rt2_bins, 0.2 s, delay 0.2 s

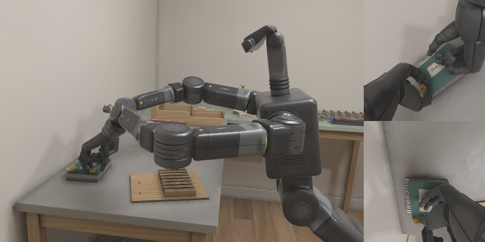R 721 73 68, 54 78 -32, -18 -27 -95, 14, tips 15 33 124, 23 61 125, 6 62 125, -10 40 66, -21 39 60. L 664 144 48, 1 0 -100, -100 0 -1, 28, tips 15 -27 124, 24 -66 125, 6 -73 127, -10 -40 66, -22 -39 59. Base. Camera 213 1142 477, 15 -96 -23, -99 -17 4

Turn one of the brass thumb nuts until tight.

0 128 128 128 128 128 128 198 128 128 128 128 128 128 129 127 128 128 128 128 128 128 128 130 140 128 128 128 128 189 128 128 128 128 126 128 128 127 128 128 128 128 128 128 128 128 128 128
